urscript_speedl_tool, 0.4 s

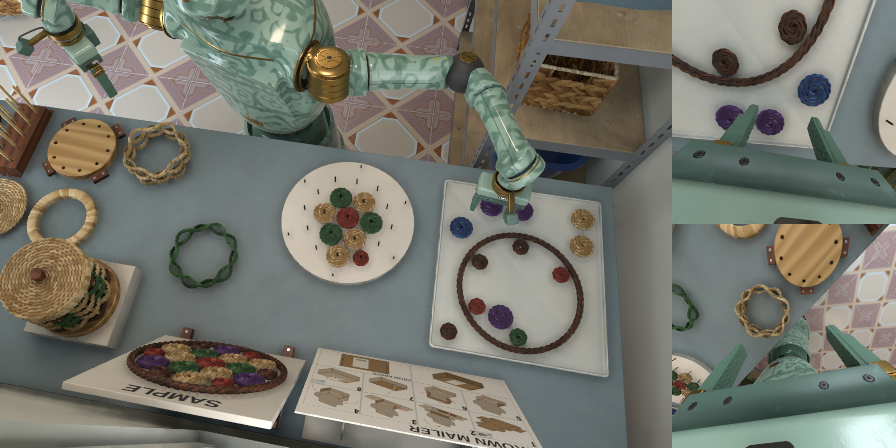R -549 860 742, 0 100 -1, -69 1 73, 110. L 356 1056 498, -1 100 0, -96 -1 28, 69. Base. Camera 1140, -1 92 40, 100 1 0

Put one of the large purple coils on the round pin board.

speedl(in_tool([0.000, 0.000, 0.000, 0.00, 0.00, 0.00]), a=5) # right
rq_move(0) # right
speedl(in_tool([-0.125, -0.171, 0.026, -0.01, 0.00, 0.62]), a=5) # left
rq_move(95) # left
set_base([0.000, 0.000, 0.000])
